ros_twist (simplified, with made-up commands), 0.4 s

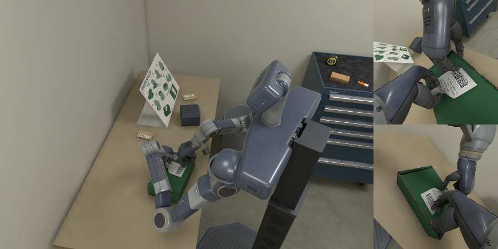R 363 1 102, -8 -7 -99, 78 62 -10, 19, tips 15 30 124, 24 64 125, 6 63 125, -10 40 66, -21 39 60. L 451 54 93, -1 3 -100, -18 98 3, 16, tips 15 -31 123, 23 -64 124, 6 -61 124, -10 -40 62, -21 -39 55. Base. Camera -141 816 1241, 39 -62 -68, -83 -55 2

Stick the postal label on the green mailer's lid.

right_twist: {linear: {x: 0.000, y: 0.008, z: -0.025}, angular: {x: 0.00, y: 0.00, z: 0.00}}
right_gripper: {position: 0.019}
right_thumb: {thumb_x: 0.000, thumb_y: 0.000, thumb_z: 0.000}
right_index: {index_x: 0.000, index_y: 0.000, index_z: 0.000}
right_middle: {middle_x: 0.000, middle_y: 0.000, middle_z: 0.000}
right_ring: {ring_x: 0.000, ring_y: 0.000, ring_z: 0.000}
right_little: {little_x: 0.000, little_y: 0.000, little_z: 0.000}
left_twist: {linear: {x: 0.000, y: 0.000, z: 0.000}, angular: {x: 0.00, y: 0.00, z: 0.00}}
left_gripper: {position: 0.016}
left_thumb: {thumb_x: 0.000, thumb_y: 0.005, thumb_z: 0.002}
left_index: {index_x: 0.000, index_y: -0.003, index_z: 0.002}
left_middle: {middle_x: 0.000, middle_y: -0.003, middle_z: 0.001}
left_ring: {ring_x: 0.000, ring_y: -0.002, ring_z: -0.005}
left_little: {little_x: 0.000, little_y: 0.000, little_z: 0.000}
cmd_vel: {linear: {x: 0.000, y: 0.000}, angular: {z: 0.000}}
